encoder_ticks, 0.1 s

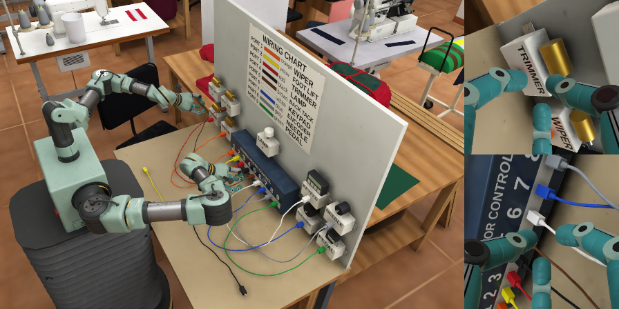R joints 99 35 -108 122 70 -104 -38, 589 -167 144, 78 -14 -61, -58 18 -79, 23, tips 0 -13 147, 19 11 147, -19 11 147. L joints 95 55 -99 105 57 -69 -84, 674 334 168, 82 10 -56, 56 11 82, 23, tips 0 13 147, 20 -11 146, -20 -11 147. Torso joints 294. Base. Camera -11 -1082 1287, 39 63 -68, 86 -51 2
3178,2446,821,3442,2844,865,1620,23,0,-13,147,19,11,147,-19,11,147,3125,2675,919,3237,2696,1262,1091,23,0,13,147,20,-11,146,-20,-11,147,294,0,0,2048

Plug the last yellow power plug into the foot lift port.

3217,2478,791,3505,2942,734,1801,22,0,-13,147,20,11,147,-20,11,147,3202,2628,923,3273,2836,1020,1280,23,0,14,147,20,-12,146,-20,-11,147,293,0,0,2048
